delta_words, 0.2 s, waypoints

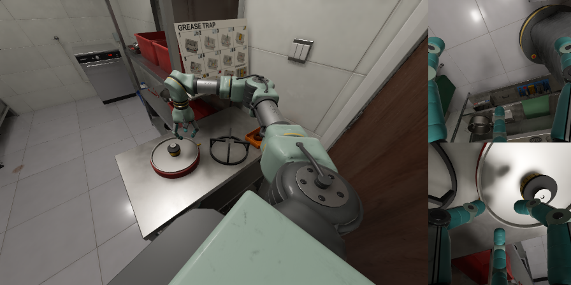R -130 450 511, -1 100 1, -97 -1 25, 45, tips 0 -30 147, 26 15 146, -26 15 147. L -501 332 -62, 0 100 0, 69 0 73, 142, tips 0 82 147, 71 -41 147, -71 -41 147. Base. Head -47 45. Camera 603, 0 70 71, 100 0 0

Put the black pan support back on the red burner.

R right 113 away 41 cw 1 close 1t500501500i499500500m501500500 L right 0 tipaway 0 B500500500 E505500
